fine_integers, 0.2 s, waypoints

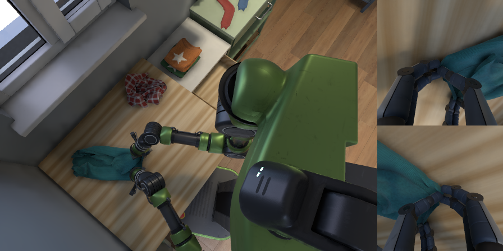R 409 -143 775, 6 6 -100, -69 -71 -8, 0, tips 0 -4 140, 12 10 145, -12 6 144. L 381 -36 774, 8 -3 -100, 96 -27 8, 0, tips 0 2 139, 12 -8 144, -12 -4 142. Base. Camera 180 4 1918, 3 -28 -96, -98 -20 3
40936,-14291,77500,-28409,11541,-524,0,0,-377,14029,1151,999,14450,-1152,590,14366,38148,-3567,77404,24504,18496,724,0,0,225,13942,1151,-838,14374,-1152,-360,14245,0,0,0

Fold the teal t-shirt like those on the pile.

41211,-14278,78766,-28329,11711,-860,0,0,1023,13231,1151,-601,13742,-1151,-568,13832,38764,-3368,78615,24450,18608,1014,0,0,-916,13326,1151,629,13762,-1152,575,13763,-5,0,0
